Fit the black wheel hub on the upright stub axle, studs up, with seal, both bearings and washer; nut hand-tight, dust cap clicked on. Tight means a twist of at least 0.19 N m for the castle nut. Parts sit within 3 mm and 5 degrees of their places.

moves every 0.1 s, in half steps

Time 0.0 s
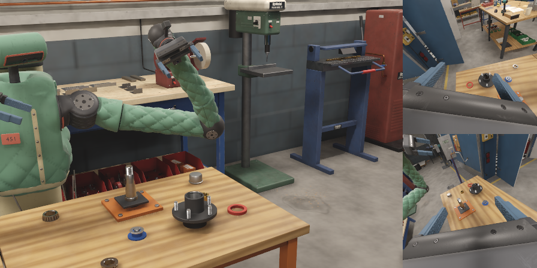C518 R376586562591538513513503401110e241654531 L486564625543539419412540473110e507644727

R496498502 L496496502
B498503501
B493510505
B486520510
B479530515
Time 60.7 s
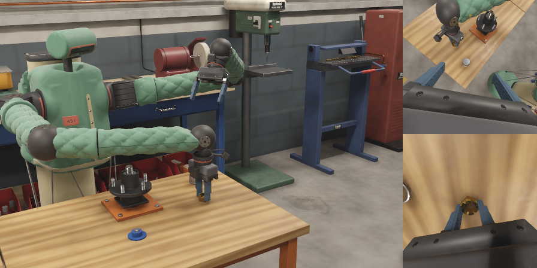C518 R499676612500600500559500419036e373616598 L502604671471581449415501552110e534605815

R480446497500494500500
R460424492500484500500e474462489
R438416490500474500500e457464480
R420416486500466500500e438468472
R410426484502462499500
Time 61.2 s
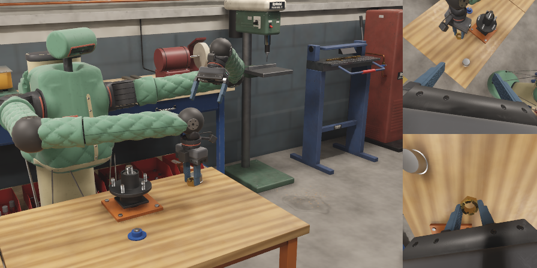C518 R490661611500600499570499428036e361607593 L502604671471581449415501552110e534605815

R405436483501460502500
R405440483501460502500
R406440485501460502500
R402440482501460502500
R403442484500460500500
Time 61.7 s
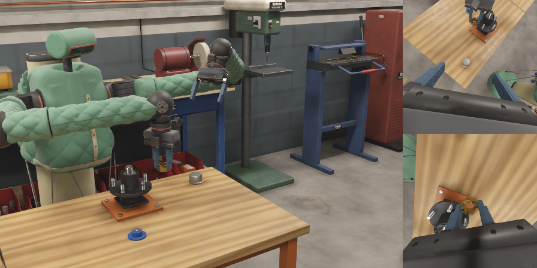C518 R464644606500600500592500461036e339601585 L502604671471581449415501552110e534605815

R402446482500460500500
R405454483501460502500
R410466484501462502500
R431490489501470502500e448506491
R452510491500472500500e465512494
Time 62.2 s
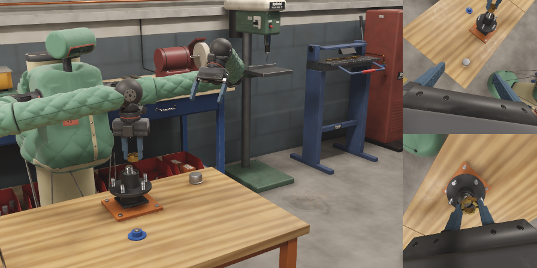C518 R441635601500600500600500493036e318599581 L502604671471581449415501552110e534605815

R478512496500444500500e489516497
R490504498500410500500
R498498501501392502500
R498496501500384500500
R496496502500384500500e511516499
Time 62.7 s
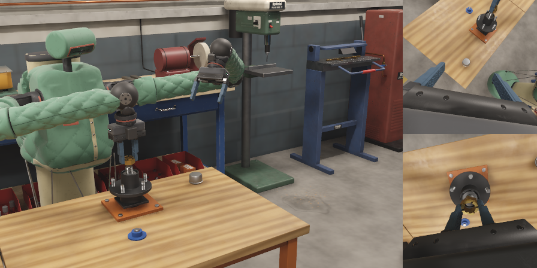C518 R439637601500600500583500556036e316603580 L502604671471581449415501552110e534605815

R496496500500394500500
R496496502500432500500
R498498501
hold
hold
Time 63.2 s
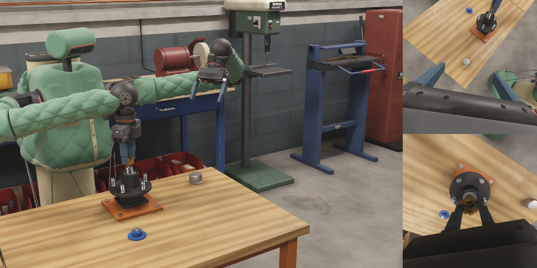C518 R439637601500600500535500594036e316604580 L502604671471581449415501552110e534605815

R497506499
R498514501
R498518501
R498516501
R496516500
